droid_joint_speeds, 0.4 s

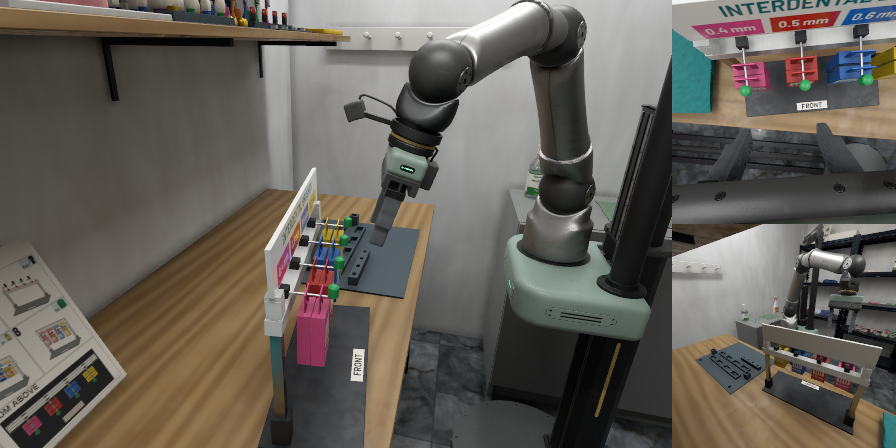R joints -55 27 6 77 -18 66 56, 395 494 329, 29 5 -96, 16 -99 0, 66. Torso joints 518. Base. Camera 302 1076 573, 24 -89 -38, -96 -27 1

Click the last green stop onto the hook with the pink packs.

done
